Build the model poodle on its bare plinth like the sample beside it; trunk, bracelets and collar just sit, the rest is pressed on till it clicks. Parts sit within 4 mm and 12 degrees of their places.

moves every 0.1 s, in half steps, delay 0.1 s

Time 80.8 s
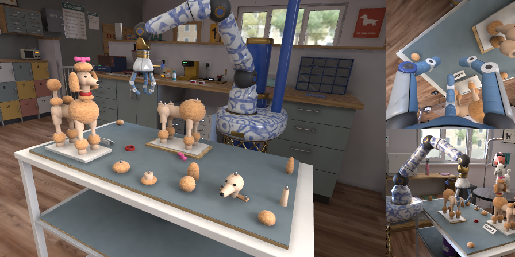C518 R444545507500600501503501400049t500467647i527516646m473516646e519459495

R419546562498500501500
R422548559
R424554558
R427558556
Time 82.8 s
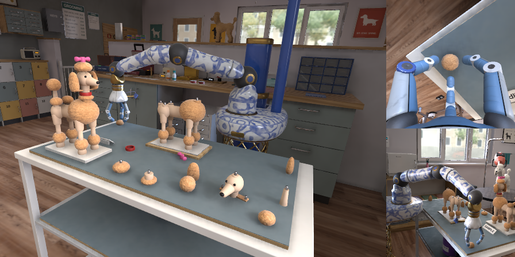C518 R411587533501600500503500400051t500467646i528517647m471517646e486500514

R500510500t500504500m504498500
Rt500504500i497498500m504498500
Rt500504500i496497500m504498500
Rt500504500i496497500m504498500
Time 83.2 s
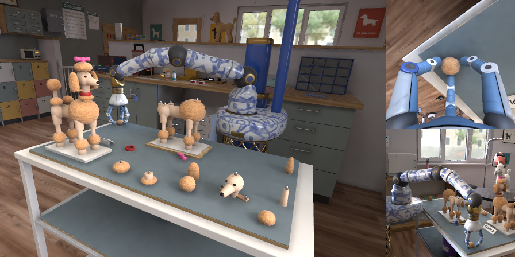C518 R411589533501600500503500400040t500472646i524514647m476514646e486501514

Rt500505500i496497500m504498500
Rt500499500i501500500m504498500
R500496500t500503499i495497498m503498499
R500480500t500506498i491495496m507495497
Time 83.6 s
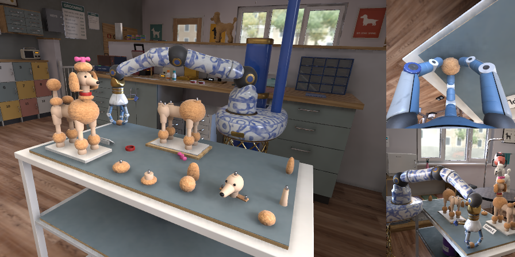C518 R411588533501600500503500400036t500473647i523513647m478513647e486501514

R503458498t500507497m506496497
R514432488
R526414474
R541412461t500506498i492495497m507496497
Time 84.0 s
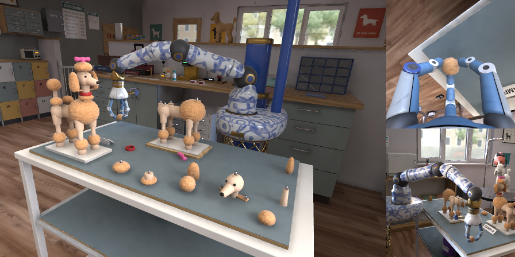C518 R413575531500600500503500400034t500475646i521513646m478512646e490491511

R553420451500500500500i492494496m509496496e552418449
R559430442t500507498i491494496m510495496e557424446
R564436438i490494496
R567442436t500508497
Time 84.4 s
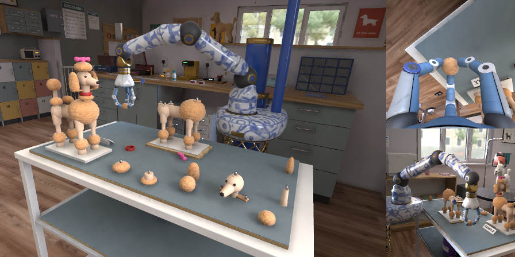C518 R425560519499600500503500400032t500476646i520511646m479512646e502474500

R568446433
R570450432
R570454432e571450470
R571456431e571456472
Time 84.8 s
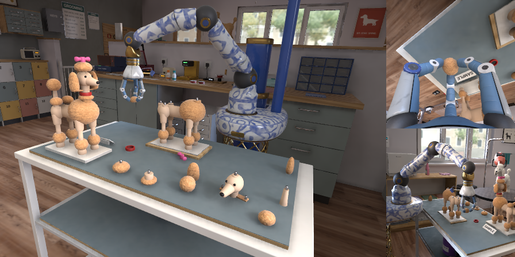C518 R440549505499600500503500400031t500476646i519511646m479512646e517461494

R573458430e572458481
R573460430500498497500e571460490
R573464430e569464494
R573466427e569468498
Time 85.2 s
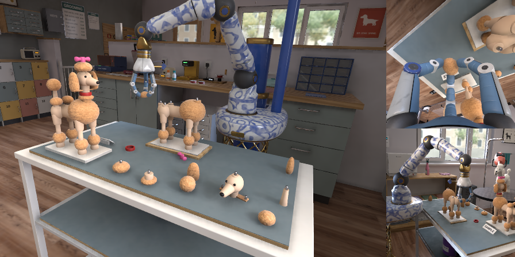C518 R455541491499600500503500400030t500477645i519511646m479512646e533452491

R575468426t500506498i492496497m510494496e566472503
R575470426e562474508
R573476430e555478508
R560488443
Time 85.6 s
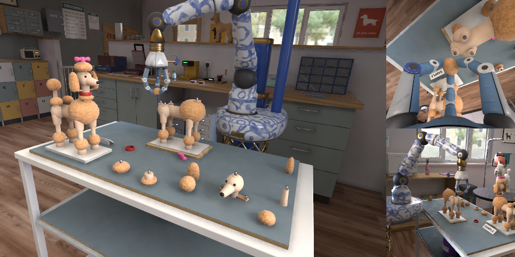C518 R471535475499600500503500400030t500476646i519511646m480511646e547446492

R545498456
R523502477499500498500t500505499i494497498m507496497
R509502491t500504499i495498499m505497498
Ri495498498
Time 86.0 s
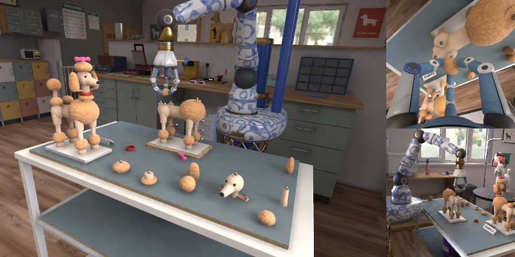C518 R477534469500600500503500400030t500476646i520511646m480511646e550445493

R498500501499500498500
Rm506497497
hold
hold
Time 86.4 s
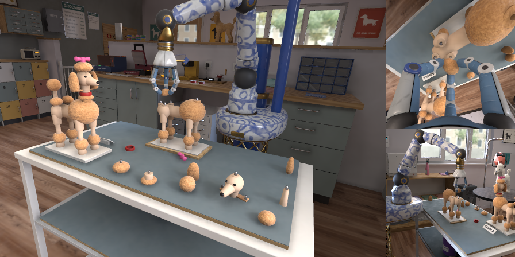C518 R477535469500600500503500400030t500476646i519511646m480511646e550445493

R500516497
R500530497
R500532497
R500526497
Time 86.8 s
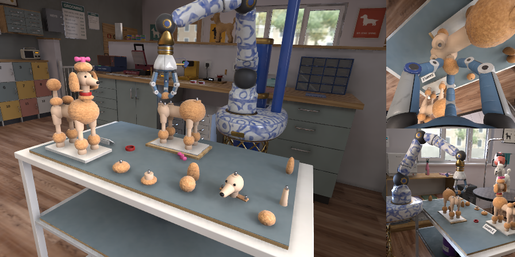C518 R477539469501600500503500400031t500476646i520512646m479512646e549446491

R500526500
R500526500
R500516500
hold
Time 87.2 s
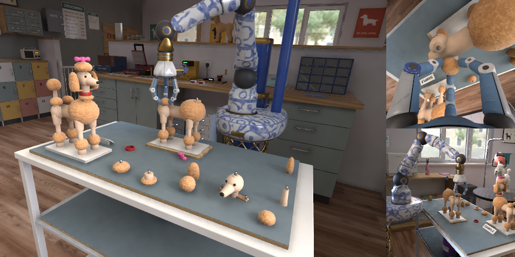C518 R477544469500600500503500400033t500475646i521513646m479512646e548447490

Rt500506497i493495497m508496497
Rt500507497i491494496m509496496
Rt500510496i488491495m512494495
R502506499t500512495i485490493m515492493
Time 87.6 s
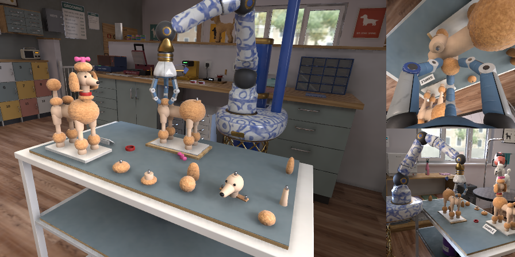C518 R477544469500600500503500400034t500475646i521513646m479512646e548447490

R502510499
Ri485489492m515492493
Ri485489493
hold
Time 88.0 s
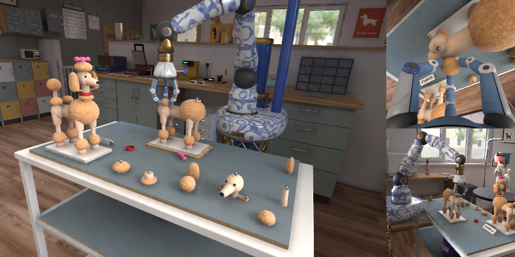C518 R477544469500600500503500400033t500475646i521513646m479512645e548447490

hold
R502504499t500506498i492494497m508496497
R500500500t500501500i499500500m501500500
Rt500499500i501500500m499500500
Rt500498500i501501500m499501500
Rt500498500i502501500m498501500
Rt500497500i502501500m498501500
Rt500497500i503501500m497502500
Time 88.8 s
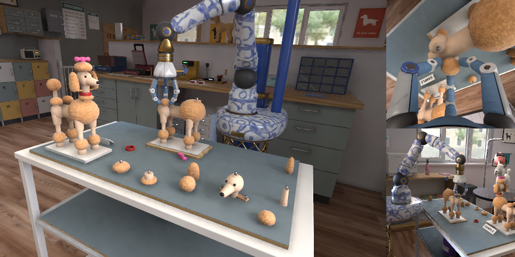C518 R477544469500600500503500400040t500471646i524515647m476513646e548447490

Rt500498500i503501500
R500496500m498502500
R501478502t500499501i502501500m498501501
R501460494500498500500t500501501i499499500m501500501
R500458461500492500500t500501500i496497499m502499500
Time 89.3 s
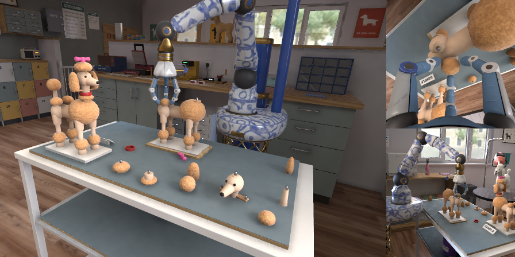C518 R477541469500600500503499400045t500469646i526516647m474515646e549446491

R496470425500486500500t500506498i490494497m509495497e499516467
R495492399500484500500t500502499i498498499m502499499
R495512391500482500500t500506499i494496498m507496498
R495524391498480501500t500498502i505502502m497502502
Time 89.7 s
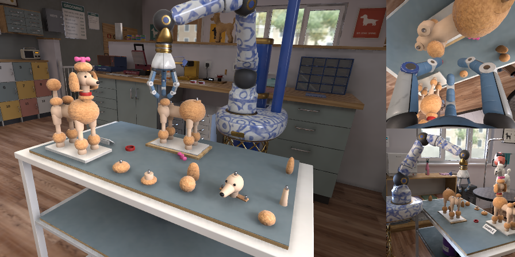C518 R476537453501600500513500401034t500473645i521512645m479512645e547452482

R494532390498480501500
R495536391498482501500t500497501i505503502
R493542393498482501500
R494548394497480502500m499501500e477566443
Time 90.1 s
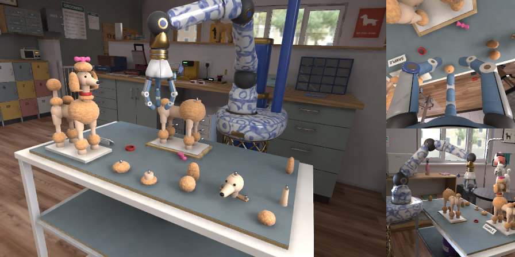C518 R475544430501600500527500404040t500472647i524514647m476514647e541463470

R493554400497480502500
R496560403497480502500
R493568410497482502500
R494578419497482502500
